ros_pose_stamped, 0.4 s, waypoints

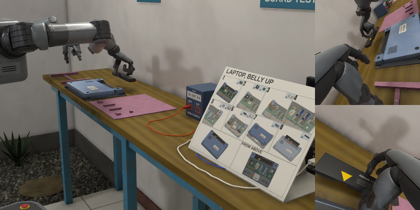R 676 -32 65, -6 1 -100, 93 -35 -5, 19, tips 17 22 108, 26 70 109, 6 45 64, -13 42 57. L 589 323 121, 11 -24 -97, -38 89 -26, 57, tips 17 3 123, 28 -96 125, 6 -44 75, -13 -40 66. Base. Camera -518 -1682 490, 63 73 -27, 76 -65 0
right_pose: {position: {x: 0.6762, y: -0.0318, z: 0.0655}, orientation: {x: -0.822, y: -0.569, z: 0.021, w: 0.018}}
right_gripper: {position: 0.0195}
right_thumb: {thumb_x: 0.0167, thumb_y: 0.0215, thumb_z: 0.1077}
right_index: {index_x: 0.0261, index_y: 0.0700, index_z: 0.1091}
right_middle: {middle_x: 0.0056, middle_y: 0.0451, middle_z: 0.0638}
right_ring: {ring_x: -0.0135, ring_y: 0.0422, ring_z: 0.0570}
left_pose: {position: {x: 0.5891, y: 0.3233, z: 0.1206}, orientation: {x: -0.202, y: 0.971, z: -0.128, w: 0.028}}
left_gripper: {position: 0.0569}
left_thumb: {thumb_x: 0.0169, thumb_y: 0.0035, thumb_z: 0.1233}
left_index: {index_x: 0.0281, index_y: -0.0960, index_z: 0.1252}
left_middle: {middle_x: 0.0056, middle_y: -0.0439, middle_z: 0.0749}
left_ring: {ring_x: -0.0131, ring_y: -0.0400, ring_z: 0.0665}
base: {forward: 0.0000, left: 0.0000, turn_left: 0.000}

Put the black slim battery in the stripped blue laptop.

right_pose: {position: {x: 0.6205, y: 0.0169, z: 0.0580}, orientation: {x: -0.826, y: -0.560, z: 0.044, w: 0.046}}
right_gripper: {position: 0.0045}
right_thumb: {thumb_x: 0.0184, thumb_y: 0.0328, thumb_z: 0.1039}
right_index: {index_x: 0.0251, index_y: 0.0586, index_z: 0.1042}
right_middle: {middle_x: 0.0056, middle_y: 0.0450, middle_z: 0.0637}
right_ring: {ring_x: -0.0133, ring_y: 0.0418, ring_z: 0.0573}
left_pose: {position: {x: 0.5889, y: 0.3233, z: 0.1207}, orientation: {x: -0.202, y: 0.971, z: -0.128, w: 0.029}}
left_gripper: {position: 0.0573}
left_thumb: {thumb_x: 0.0170, thumb_y: 0.0037, thumb_z: 0.1233}
left_index: {index_x: 0.0279, index_y: -0.0960, index_z: 0.1244}
left_middle: {middle_x: 0.0056, middle_y: -0.0441, middle_z: 0.0745}
